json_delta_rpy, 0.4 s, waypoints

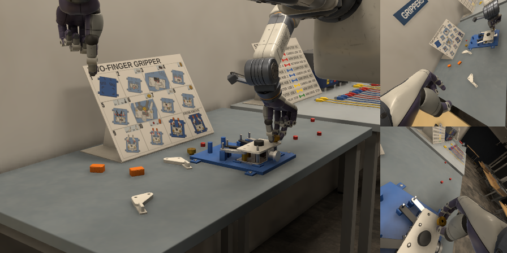R 368 -123 868, 0 0 -100, 8 -100 0, 20, tips 15 29 125, 24 64 126, 7 65 125, -10 40 65, -22 39 59. L 338 501 1129, 0 -1 -100, -82 58 0, 17, tips 15 -25 124, 15 -70 126, 7 -44 74, -10 -40 66, -22 -39 59. Base. Camera -401 1024 1233, 67 -70 -24, -72 -69 -2

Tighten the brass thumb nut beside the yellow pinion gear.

{"right": {"position": {"x": -0.1, "y": 0.1, "z": -0.5}, "rotation": {"roll": 0.0, "pitch": 0.0, "yaw": -7.7}, "grip": 0.04, "thumb": {"thumb_x": 1.0, "thumb_y": 13.7, "thumb_z": -3.8}, "index": {"index_x": -0.7, "index_y": -5.2, "index_z": -1.7}, "middle": {"middle_x": -0.5, "middle_y": -4.4, "middle_z": -1.7}, "ring": {"ring_x": 0.0, "ring_y": 0.0, "ring_z": -5.2}, "little": {"little_x": 1.2, "little_y": 1.0, "little_z": -4.5}}, "left": {"position": {"x": 0.1, "y": 0.1, "z": -0.1}, "thumb": {"thumb_x": -0.1, "thumb_y": 0.0, "thumb_z": 0.0}, "index": {"index_x": -0.1, "index_y": 0.2, "index_z": 0.0}, "middle": {"middle_x": -0.1, "middle_y": 0.3, "middle_z": -0.2}, "ring": {"ring_x": 0.0, "ring_y": 0.0, "ring_z": 0.1}, "little": {"little_x": 0.7, "little_y": -0.1, "little_z": -0.7}}}
